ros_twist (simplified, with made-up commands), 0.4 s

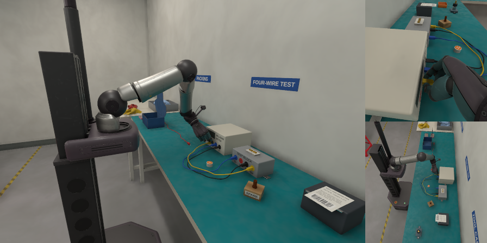R 593 77 45, 55 -10 -83, -19 -98 0, 0, tips 9 45 120, 14 68 127, 7 45 62, -10 43 56, -22 42 51. Base. Camera 46 -779 444, 38 89 -27, 92 -39 1

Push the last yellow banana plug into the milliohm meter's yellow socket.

twist: {linear: {x: -0.020, y: 0.002, z: 0.024}, angular: {x: -0.01, y: 0.01, z: 0.00}}
gripper: {position: 0.001}
thumb: {thumb_x: 0.001, thumb_y: -0.008, thumb_z: 0.000}
index: {index_x: -0.001, index_y: 0.006, index_z: -0.002}
middle: {middle_x: 0.000, middle_y: 0.000, middle_z: 0.000}
ring: {ring_x: 0.000, ring_y: 0.000, ring_z: 0.000}
little: {little_x: 0.000, little_y: 0.000, little_z: 0.000}
cmd_vel: {linear: {x: 0.001, y: 0.000}, angular: {z: 0.001}}
